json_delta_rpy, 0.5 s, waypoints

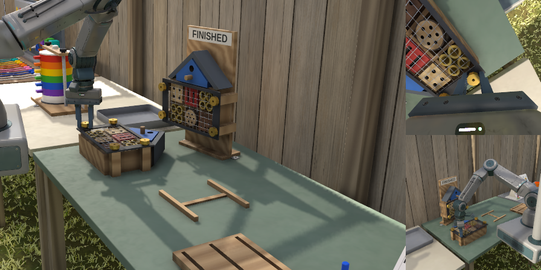R 379 367 96, 1 0 -100, -92 40 -1, 27. Base. Camera 120 -1332 597, 36 88 -30, 93 -37 3

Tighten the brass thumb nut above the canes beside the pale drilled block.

{"arm": {"position": {"x": 0.0, "y": 0.4, "z": 0.4}, "rotation": {"roll": 0.0, "pitch": 0.0, "yaw": -63.4}, "grip": 0.15}, "base": {"forward": -0.1, "left": 0.0, "turn_left": 0.0}}
